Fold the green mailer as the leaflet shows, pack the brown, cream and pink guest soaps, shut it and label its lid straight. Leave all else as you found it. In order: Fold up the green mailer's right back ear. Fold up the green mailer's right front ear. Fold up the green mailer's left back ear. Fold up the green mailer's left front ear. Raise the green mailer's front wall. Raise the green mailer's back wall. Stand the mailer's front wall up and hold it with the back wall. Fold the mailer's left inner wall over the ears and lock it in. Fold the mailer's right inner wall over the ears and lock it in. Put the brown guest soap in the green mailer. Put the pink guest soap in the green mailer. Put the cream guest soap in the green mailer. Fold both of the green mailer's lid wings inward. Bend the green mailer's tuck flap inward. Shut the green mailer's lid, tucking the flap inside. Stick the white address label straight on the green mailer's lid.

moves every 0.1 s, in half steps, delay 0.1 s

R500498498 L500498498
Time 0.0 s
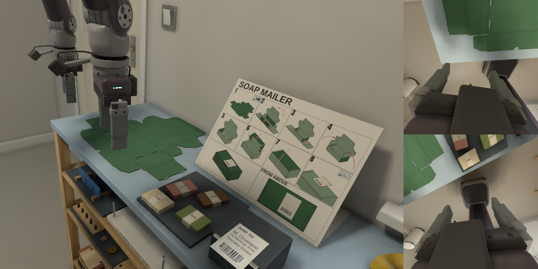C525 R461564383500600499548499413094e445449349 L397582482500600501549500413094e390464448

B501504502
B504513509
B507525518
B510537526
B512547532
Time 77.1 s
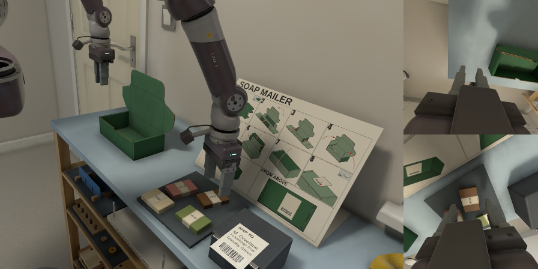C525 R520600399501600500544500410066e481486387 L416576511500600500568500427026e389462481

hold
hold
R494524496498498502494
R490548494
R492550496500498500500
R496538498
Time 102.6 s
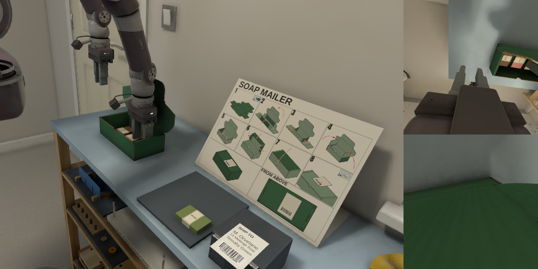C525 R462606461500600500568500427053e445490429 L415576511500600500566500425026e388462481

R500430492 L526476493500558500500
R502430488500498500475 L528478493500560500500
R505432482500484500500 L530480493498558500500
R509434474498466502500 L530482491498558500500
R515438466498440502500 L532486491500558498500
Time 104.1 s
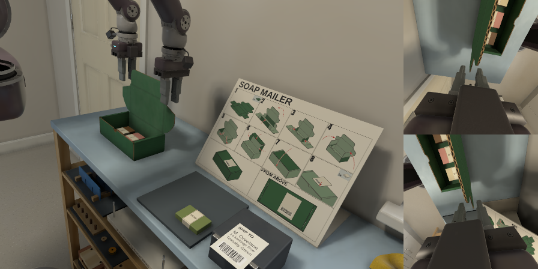C525 R483570458498600498574502567028e451467417 L440569507499600499428498431026e399466475

R498498498
hold
hold
R500518498 L500518494
R500536496 L500536488500500498500
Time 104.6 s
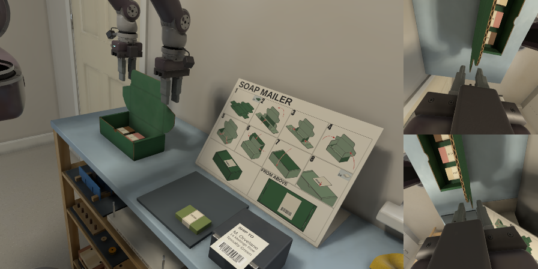C525 R483570458499600499573501569028e451467417 L440569507499600499427499431026e399466475

R500538494 L500536490
R500530496 L500526496
R498514498 L498514498
hold
R498498498 L498498498
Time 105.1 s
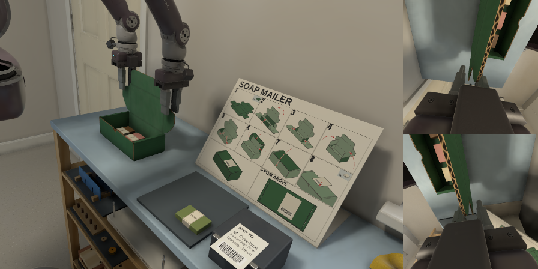C525 R483578457499600499573501569028e453472419 L440577505499600499427499431026e401471476

R498498498500502500488 L498498498500500500490
hold
hold
hold
R498500498500500500484 L498498498500500500484
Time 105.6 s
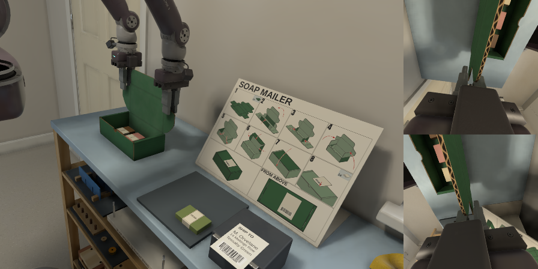C525 R483578457499600499573502568016e453472419 L440577505499600499427499431016e401471476

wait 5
L500498498
hold
hold
R494500494500522500500 L496498492500476500500
R488500490500548500500 L490498486500450500500
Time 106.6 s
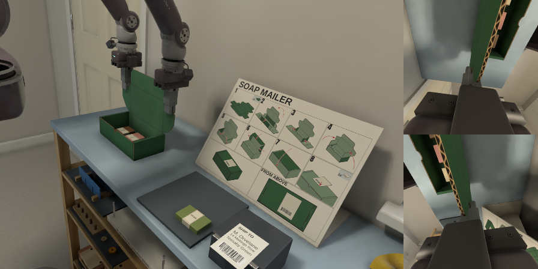C525 R483578457499600499575502567002e453472419 L440577505499600499429499430002e401471476

R482500489500570500500 L487498480502430500500
R476500489500586500500 L489498476502414502500
R474500491500596500500 L491498474500404502500
R472498495500600500500 L493498472500400502500
R472498501500602502500 L499498474500398502500
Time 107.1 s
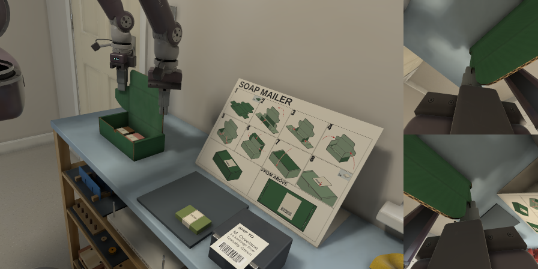C525 R478578455500600499600500498002e450469418 L437577500500600500496500400002e400468473

R474498507500602502500 L503498474498398502500
R478498511500598502500 L509498478498400502500
R482498513500592502500 L511498482500408502500
R486500512502582500500 L512498484500418502500
R490500512502568500500 L510498488500432500500
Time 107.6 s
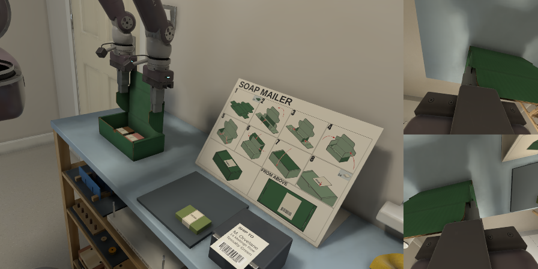C525 R473578458499600498560499420002e447469419 L440577495499600500576501435002e402467470

R492500510502552500500 L508498492500448500500
R496500504502532500514 L506498496500470500514
R502500494502484500500 L496498502498516500500
R506498486500436500516 L486496506498562500514
R510490484502416500500 L482490509498584498500
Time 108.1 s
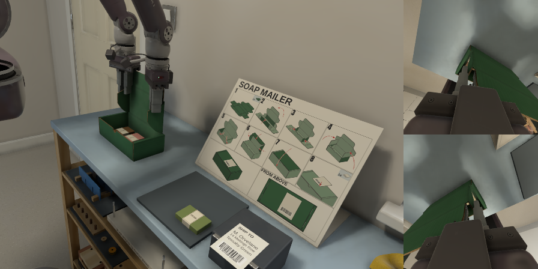C525 R472578458499600499545500411018e447469420 L441577494499600499587501450017e402468469

R512480484502418500500 L484482510498582498500
R510464488500432500500 L488466510500568498500
R508452492500450500500 L492452508500550498500
R508444490506478506500 L490442508494522496500
R510442488510506514540 L490442510486494490540
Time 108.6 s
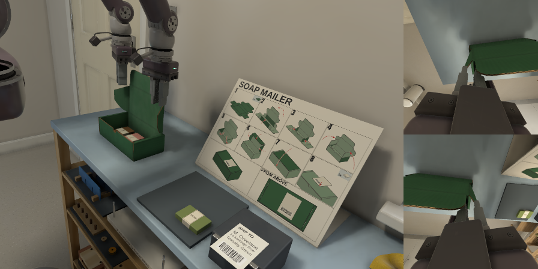C525 R475570455498600500588501453018e447464416 L437569497500600499542499409017e398462470

R514446500517524526540 L502446514473476483540
R517456518525534533540 L518458515463466479540
R519478535527538537534 L537480517459462475527
R519498545525534535500 L546498515463464477500
R511506534517522524500 L534504509478476485500
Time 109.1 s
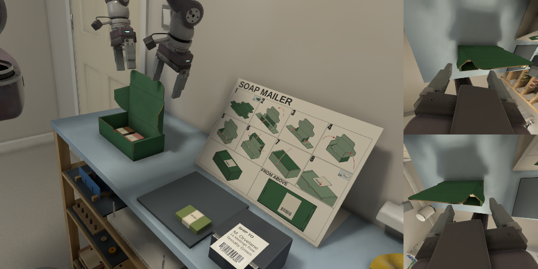C525 R479560460475594523569534436084e454461409 L442558501522594474560466427084e391460477

R502502512508510510500 L514502502490490492500
hold
hold
hold
hold
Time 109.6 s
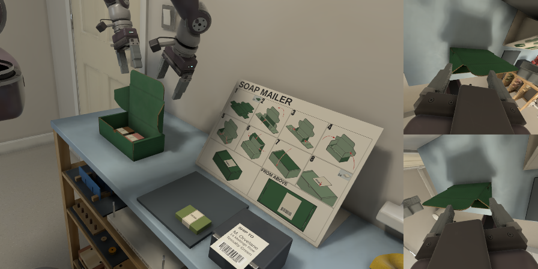C525 R480560463470591530562542434084e458465408 L445559502529591469563458435084e391464481

hold
hold
R490502492 L490504490
R482508487 L481512483
R482508485 L481512483
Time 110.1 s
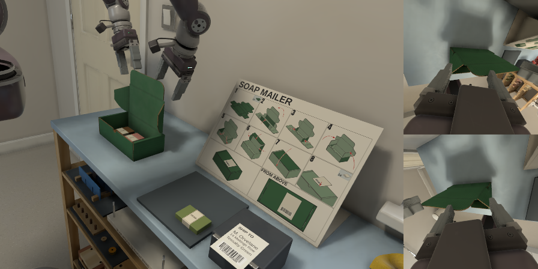C525 R479561462470591530562542434084e458465408 L444560501529591469563458435084e391464481

R484506484 L484506484
R484508484 L481508483500500502500
R481510483 L479510483
R479514481 L477516481
R477518479 L477520479
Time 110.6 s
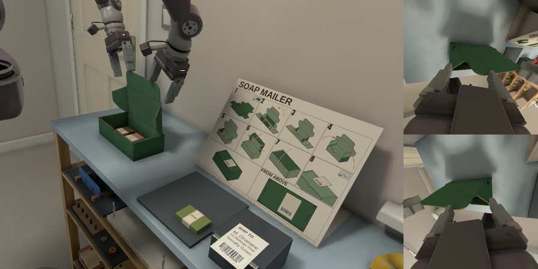C525 R475562458470590531562543434085e456462407 L440561497529590468563457435085e389462480

R477522479 L477522479
R481524483 L479526481
R483530482 L481530483
R484532484 L482532485
R484534484 L482536485
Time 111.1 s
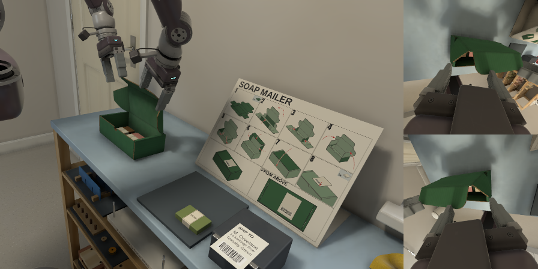C525 R469567453469590531561544434085e455462405 L434566492529590468563457435085e388461479

R486538486 L484538486
R490538490 L490538490
R496534496 L496536496
R502530500 L500530502
R502520502 L500520502
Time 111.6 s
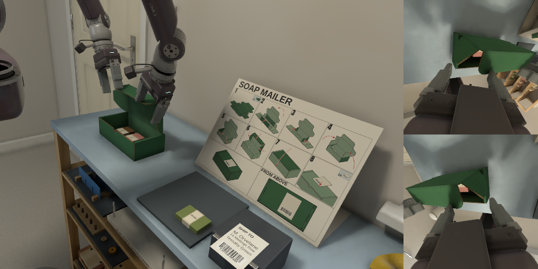C525 R467577451470590530562543434084e456467406 L432576489528590468563457435085e389466480

R500488500 L500488500
R498454498 L498456498
R502434502 L502436502
R510434508500502500506 L510434512500498500506
R528462515504514504500 L519460527496486496500
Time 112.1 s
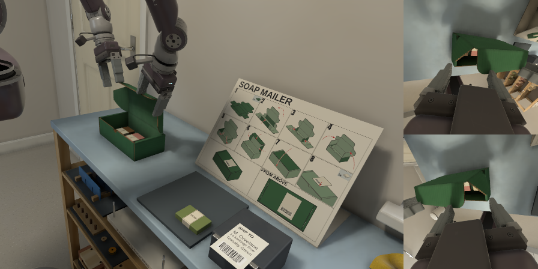C525 R468569452470591530562542434088e454463405 L433568490528591469563458435084e388462478

R545490523510526508500 L523490543492474490500
R547510525512532510500 L527512545492466488500
R539520525514534508500 L527520535492466488500
R517530524514534508500 L524530513492466486500
R497538518512530508500 L520536495492468486500
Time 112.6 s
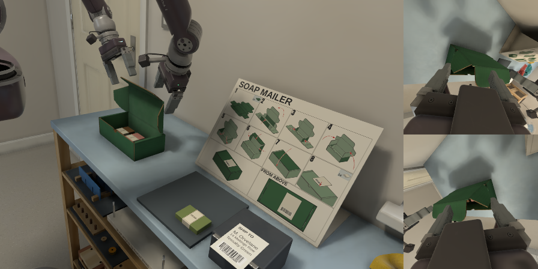C525 R478569458474585546540553425090e458465403 L440568500544585471573448456091e386464483

R492526510508520504500 L510526494496480492500
R496512504 L502512496
R498502500
hold
hold
hold
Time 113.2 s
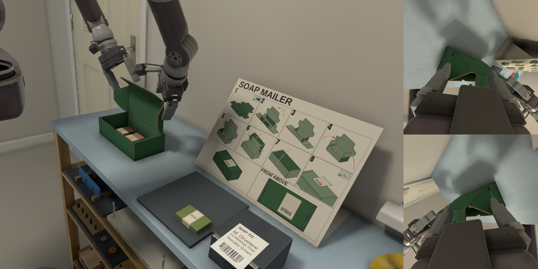C525 R477574460477582552529557423090e459470404 L442573499551582475575443466091e387469484

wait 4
R486504502500496502500 L500502488496500500500
R474508505500492506500 L503506476494502500500
R470506509496490508500 L507506470492506504500
R470502513494490510500 L509502470488510506500
R470502515494490512500 L513500472488510506500
